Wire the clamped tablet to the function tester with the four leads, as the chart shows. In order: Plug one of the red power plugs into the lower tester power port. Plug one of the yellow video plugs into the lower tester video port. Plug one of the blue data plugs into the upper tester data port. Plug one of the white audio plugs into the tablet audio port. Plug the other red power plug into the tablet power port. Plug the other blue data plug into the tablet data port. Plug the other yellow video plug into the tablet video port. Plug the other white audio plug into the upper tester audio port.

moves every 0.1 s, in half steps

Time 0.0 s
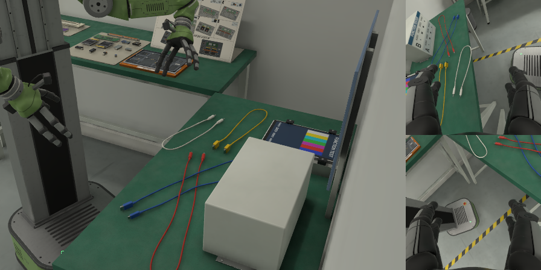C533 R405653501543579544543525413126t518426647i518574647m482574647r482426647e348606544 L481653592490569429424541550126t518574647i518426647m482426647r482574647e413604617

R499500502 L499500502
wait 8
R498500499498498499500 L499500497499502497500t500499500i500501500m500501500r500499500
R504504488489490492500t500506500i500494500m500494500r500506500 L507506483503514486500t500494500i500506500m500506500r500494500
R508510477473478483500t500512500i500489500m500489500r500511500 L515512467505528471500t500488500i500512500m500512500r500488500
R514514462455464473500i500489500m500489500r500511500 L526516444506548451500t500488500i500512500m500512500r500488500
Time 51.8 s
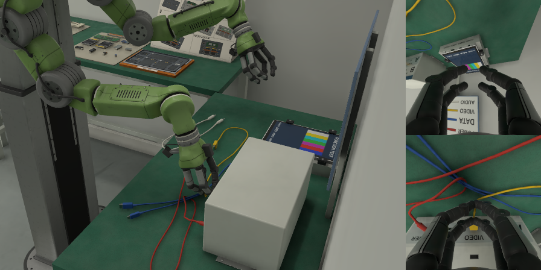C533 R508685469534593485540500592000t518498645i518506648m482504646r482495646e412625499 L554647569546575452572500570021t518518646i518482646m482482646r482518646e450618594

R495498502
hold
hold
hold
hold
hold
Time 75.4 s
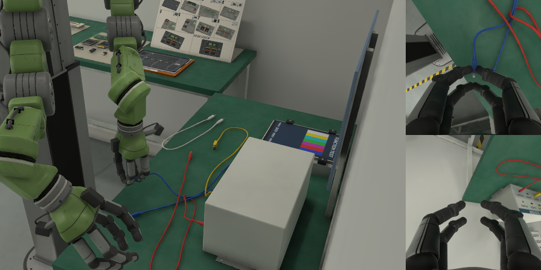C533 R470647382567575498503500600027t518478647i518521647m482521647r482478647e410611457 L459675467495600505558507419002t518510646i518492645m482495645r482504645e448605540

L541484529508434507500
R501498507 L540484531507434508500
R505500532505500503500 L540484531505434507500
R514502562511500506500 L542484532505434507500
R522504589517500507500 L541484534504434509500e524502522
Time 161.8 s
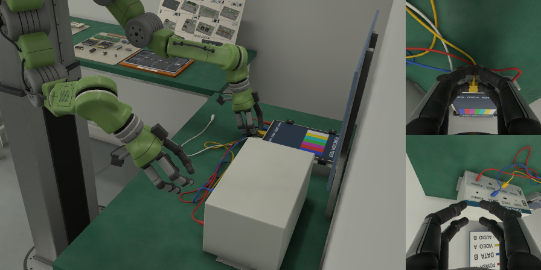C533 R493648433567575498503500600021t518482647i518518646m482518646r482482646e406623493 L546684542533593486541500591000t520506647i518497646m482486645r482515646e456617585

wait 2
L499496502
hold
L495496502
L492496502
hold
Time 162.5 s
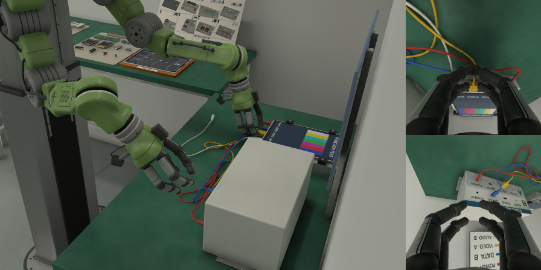C533 R493648433566575498503500600021t518482647i518518646m482518646r482482646e406623493 L546684542533593486541500591000t520506647i518497646m482486645r482515646e456617585

hold
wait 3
L496498503t498468478i500540467m500542472r500457471
L497498501t498485489i500521485m500526487r500473486
Lt499505498i500494498m500503499r500495498
Lt499513500i500483501m500495501r500504501
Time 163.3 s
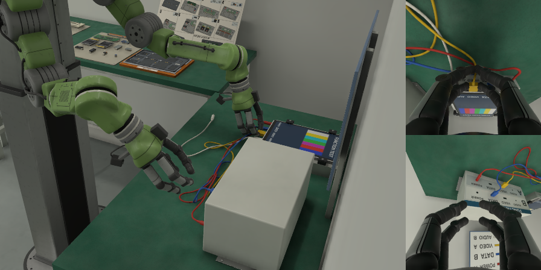C533 R493648433567575498503500600021t518482647i518518646m482518646r482482646e406623493 L546684542533593486541500591000t519507646i518497644m482486646r482516646e456617585

L499498502t499514501i500481502m500494501r500504501
Lt499513502i500485503m500494501r500504501
Lt499507500m500497500r500502500
Lt499500500i500496501m500499500
Lt500497500m500501500
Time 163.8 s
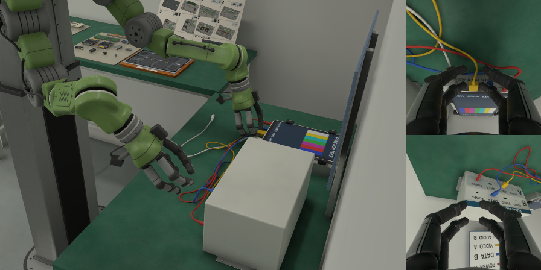C533 R493648433567575498503500600021t518482647i518518646m482518646r482482646e406623493 L546683542533593485541500591027t518523647i518480646m482479647r482519647e456617585

hold
L499502502r500502500
Li500499500
hold
hold
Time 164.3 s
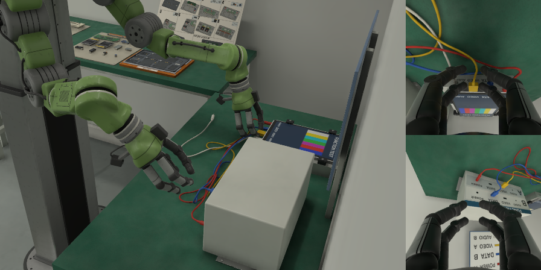C533 R493648433567575498503500600021t518482647i518518646m482518646r482482646e406623493 L546684542533593485541500591024t518520647i518480646m482480647r482519646e456617585

L490476506
L482446513r500503501
L484422530497506494500i500500501r500500501
L493410546493516487500t500498500i500502500m500502500r500498500
L512412566488526480500t500496499i500505499m500505499r500495499
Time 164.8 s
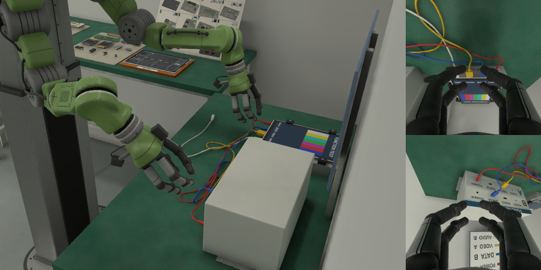C533 R493648433567575498503500600021t518482647i518518646m482518646r482482646e406623493 L543669548537591481546500589024t518519647i518479647m482481647r482520647e449615589

L530422582484532475500t500491497i500512496m500513496r500488496
L537430586482532474500t501500500i500501500m500501500r500499500
L539436580483530477500t500502501m500497501
L530448562485526481500
L519464544489518487500i500498501
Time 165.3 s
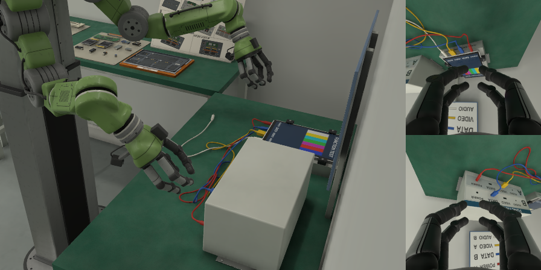C533 R493648433567575498503500600021t518482647i518518646m482518646r482482646e406623492 L552650567546577456569500572019t518517647i518483646m482484646r482517646e448615594

L507480524495508493500t500501500
hold
hold
L498498499500500500500
hold
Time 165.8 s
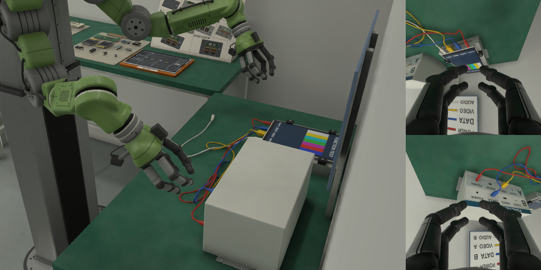C533 R493648433567575498503500600021t518482647i518518646m482518646r482482646e406623493 L554647570547574452572500570020t518518647i518482647m482482647r482518646e449615594

L499500502
Rt500492503i500508503m500508503r500492503
Rt500474505i500526505m500526505r500474505
Rt500460503i500544503m500544503r500456503
Rt500455498i500547498m500547498r500453498
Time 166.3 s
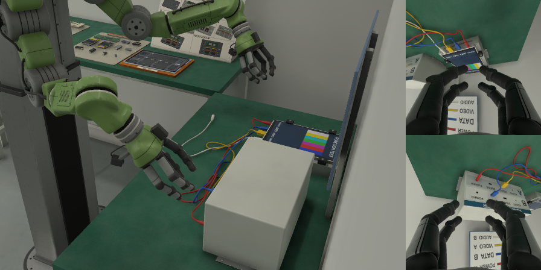C533 R493648433567575498503500600066t518458652i518540652m482540651r482460652e406623493 L554648570547574452572500570020t518518647i518482647m482482647r482518646e449615594

Ri500534495m500534495r500466495
Rt500482495
hold
hold
hold
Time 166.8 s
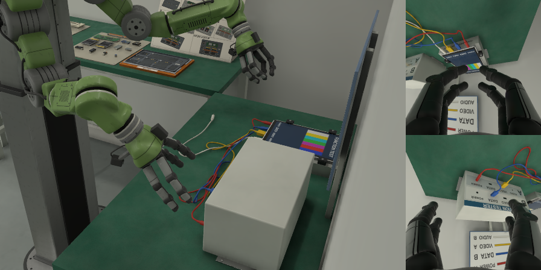C533 R493648433567575498503500600126t518426646i518574647m482573647r482427647e406623493 L554648570547574452572500570020t518518647i518482647m482482647r482518646e449615594

R502500530501492503500t500506501i500498500m500497500r500502500 L509500525
R507502563500482509500t500514501i500492500m500492500r500508500 L521500550
R514504592498472512500i500489500m500488500r500511500 L532500574
R518504610498466517500t500510499i500489499m500489499r500510499e501502514 L540498594
R518504621497464519500t500505499i500490499m500489499r500510499e504500514 L544498603
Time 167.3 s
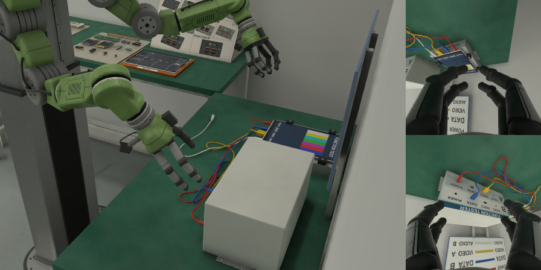C533 R496649452559580509485500599107t518440647i518563647m482562647r482437647e405623496 L561648585546574452572500569020t518518647i518482647m482482647r482518646e458613598

R519504624497464519500t500504500i500489500m500489500r500511500e508496511 L544500603
R519506624497462519500t500504500i500488500m500487500r500512500e511494508 L544498603
R517506623495462518500t500505500i500488500m500487499r500512500e519494508 L543498605
R517506623493462517500t500507500i500488497m500488495r500512497e523492508 L542498600
R517506625493462517500t500508500i500488492m500487489r500512492e530490507 L538498589
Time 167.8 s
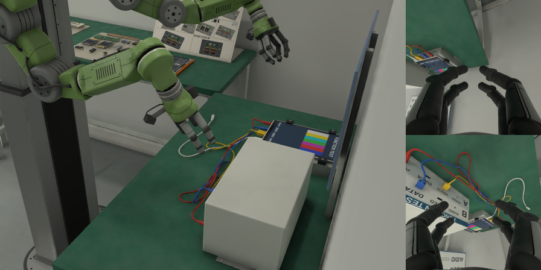C533 R501651486539590520452501588083t518447647i518546646m482544645r482454646e409621499 L573648614546574451572501569020t518518647i518482647m482482647r482518646e475607611

R518506626491462516500t500508500i500487486m500487485r500513486e538490509 L528498570
R519506624491462513500t500509497i500488487m500489489r500511487e545488513 L519498549
R517508623491462513500t500509493i500490491m500490494r500510491e550488520 L508496523
R516512622488464514500t500509489i500490496m500490498r500510496e556486526 L500496504
R517524620489464512500t500512487i500491499m500489500r500510499e556488535
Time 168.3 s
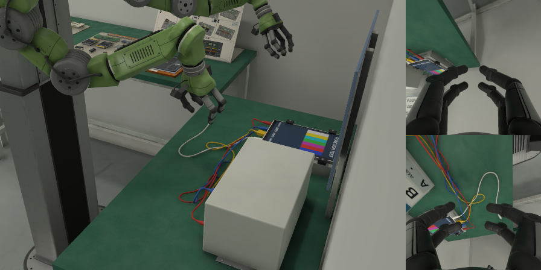C533 R506654521518596520425501566050t518462640i518528631m482526631r482472631e421618504 L579648626546574452572500569020t518518647i518482647m482482647r482518646e482603618

R516534618488464509500t500511490i500495500m500495500r500505500e555488541 L496496498500500500500
R515546615488466509500t500509495i500495500m500495500r500505500
R514556612487468507500t500506498i500495500r500505500
R514564608488470505500t500505500r500504500
R513568602486470504500t500506500
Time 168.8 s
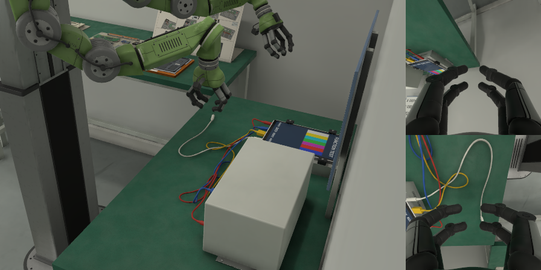C533 R510668552504599510408500539028t518475631i518519631m482518631r482481631e436615517 L579648626546574452572500570020t518518647i518482647m482482647r482518646e482603618

R513568598487472502500t500506500
R512564591490474501500t500505500
R509550571491478500500t500503499i500495498m500495498r500506498
R505534550494484499500t500501500i500501500m500501500r500501500
R500516525t500501500i500501500m500501500
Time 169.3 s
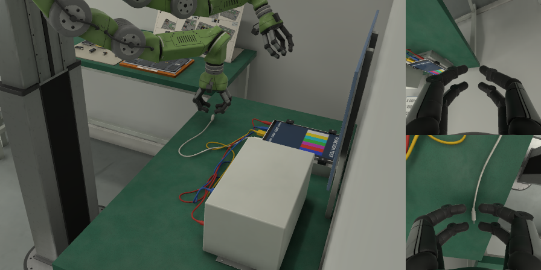C533 R513684574499600500402499517018t518482630i518516630m482516630r482485630e449606534 L579648626546574452572500570020t518518647i518482647m482482647r482518646e482603618

R499504506r500497501
hold
R497498496501500498500r500499500
hold
hold
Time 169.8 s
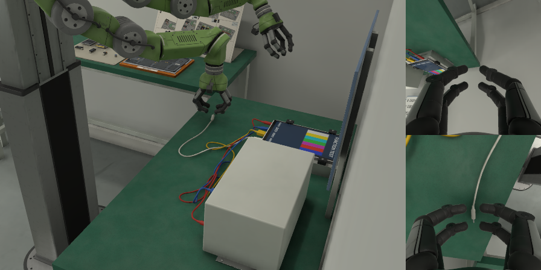C533 R513684574500600500401500517020t518482631i518518630m482518630r482482631e449606534 L578648625546574452572500569020t518518647i518482647m482482647r482518646e482603618

hold
hold
hold
R494498494 L496496495
hold
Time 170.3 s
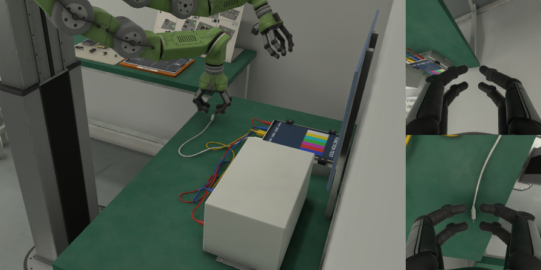C533 R513684574500600500401500517020t518482631i518518630m482518630r482482631e448606534 L578648626546574452572501569020t518518647i518482647m482482647r482518646e482603618

hold
hold
R498498499
R498500499e507482504 Le504490502
R498518499 L496496498
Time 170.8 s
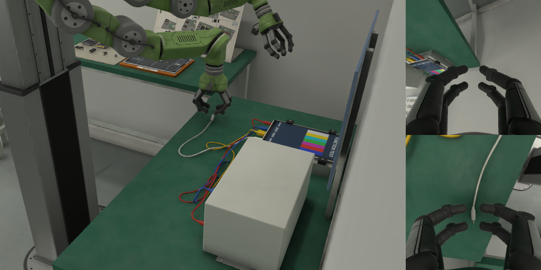C533 R513685574500600500401500517020t518482631i518518630m482518630r482482631e449605534 L578648625546574451572501569020t518518647i518482647m482482647r482518646e482602618

R498536499500498500500
R496538498
R498528499
R498526499
R496522498
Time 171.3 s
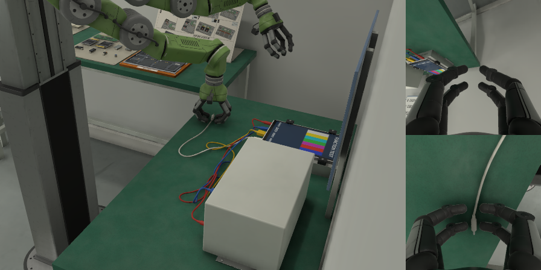C533 R514695574500600500401500516020t518482631i518518630m482518630r482482631e453601537 L578648625546574452572501569020t518518647i518482647m482482647r482518646e482602618

R496512498
hold
hold
Rt500503500i500498500m500498500r500503500
Rt500505500i500495500m500495500r500505500
hold
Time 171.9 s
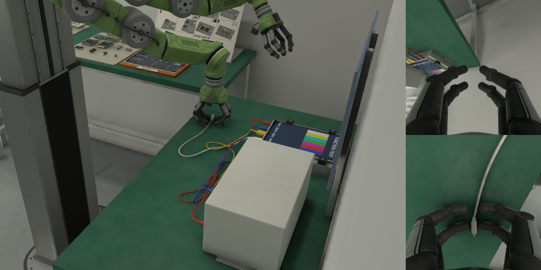C533 R514696574500600500401500516016t518485631i518517630m482517630r482484631e454599537 L578648625546574452572501569020t518518647i518482647m482482647r482518646e482602618

Rt500504500i500495500m500495500r500505500
Rt500503500i500495500m500495500r500505500
Rt500503500i500495500m500495500r500505500
Rt500503500i500495500m500498500r500501500
Rt500504500i500495500m500501500
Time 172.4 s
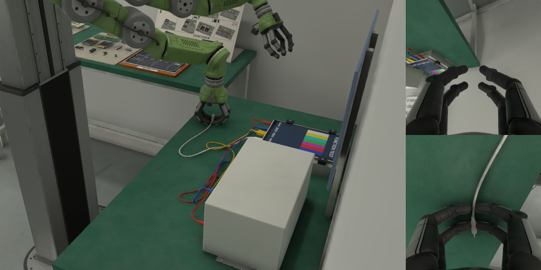C533 R514696574500600500401500516004t518490631i518510631m482511631r482489631e454599537 L578648625546574452572501569020t518518647i518482647m482482647r482518646e482602618

Rt500504500i500495500
Rt500504500i500495500
Rt500505500i500494500
Ri500494499
Rt500501498i500497498m500498499r500502499
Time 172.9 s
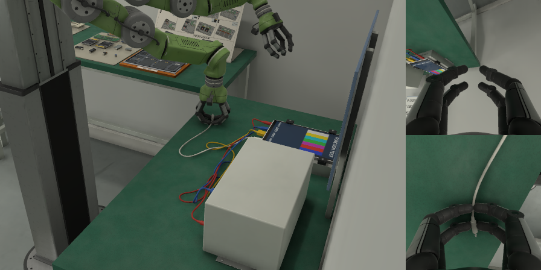C533 R514695574500600500401500516000t518493632i518508633m482513631r482488631e454599537 L578648625546574452572501569020t518518647i518482647m482482647r482518646e482602618

Rt500504496i500493495m500494497r500506497
Ri500492495m500493497r500507497 L498498499
hold
hold
R496488498t500507496i500490494m500492496r500508496
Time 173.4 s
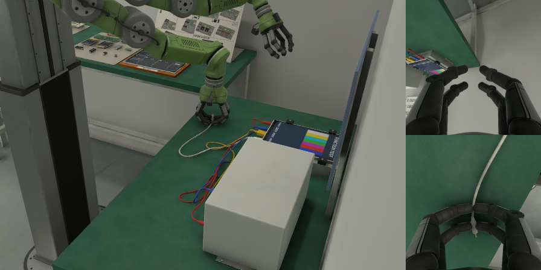C533 R514696574500600500401500516000t518492631i518507631m482511630r482490630e454599537 L578648625546574452572501569020t518518647i518482647m482482647r482518646e482602618

R496478498t500513491i500481487m500483489r500517489
R496464498t500519485i500472477m500474480r500526480
R494454494500504500500t500521483i500470473m500471477r500529476
R487440475500520500500
R476432448500538500500t501520483m500472477
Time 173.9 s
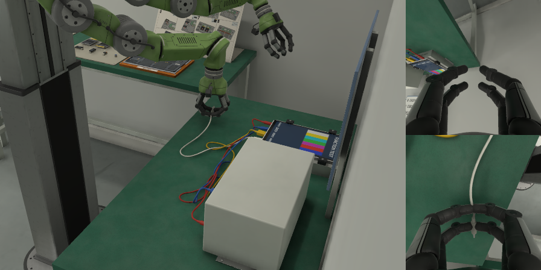C533 R513685572500600500403500522000t518496629i518504629m482510630r482491630e447606533 L578648625546574451572501569020t518518647i518482647m482482647r482518646e482602618

R466440425500554500500t501518485i500472476
R463454414499564502500
R461460408499570502500t500519484i500471474
R462462407499570502500
R460466406501570503500e456514456
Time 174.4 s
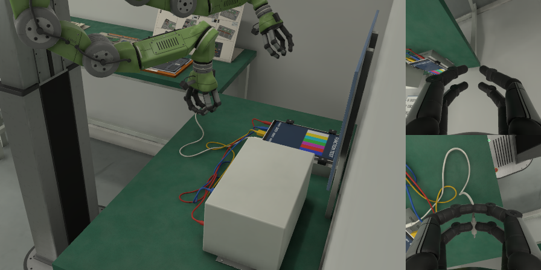C533 R503672549501600500431501573000t518495630i518505630m482510630r482491630e431613518 L578648625546574451572501569020t518518647i518482647m482482647r482518646e482602618

R460472406501570503500e457514458
R458480400498570504500e455506462 Le502498501
R456488397498570504500
R455498394499570502500
R454504391499570502500
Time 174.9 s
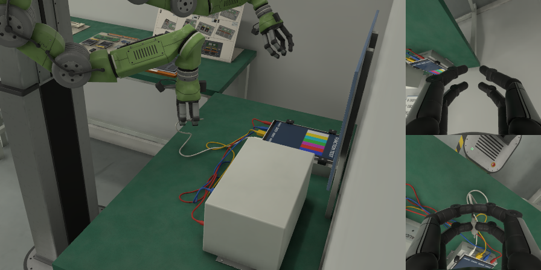C533 R492667522501600501490499600000t518495630i518505630m482510630r482491630e416616507 L578648625546574451572501569020t518518647i518482647m482482647r482518646e482602618

R454508391499568502500
R456510397499564502500
R464508419497552501500
R476506444497536501500
R487504470498518499500
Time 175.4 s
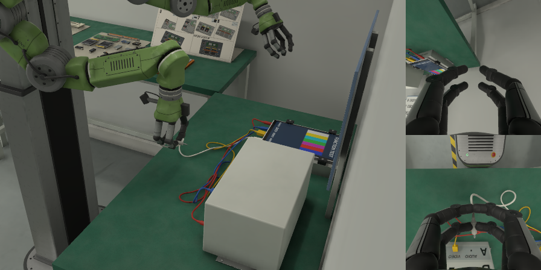C533 R482669498500600500541500591000t518495630i518505630m482510630r482491630e406616503 L578648625546574452572501569020t518518647i518482647m482482647r482518646e482602618

hold
hold
R498498499499500502500
hold
hold
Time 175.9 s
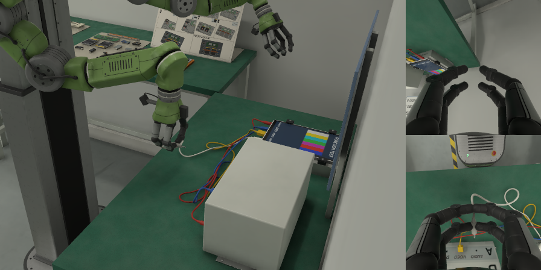C533 R482669497500600500543500590000t518495630i518505630m482510630r482491630e405616502 L578648625546574452572501569020t518518647i518482647m482482647r482518646e482602618

hold
hold
R523500487
R552502476502502501500
R575502466
R587502461502502501500
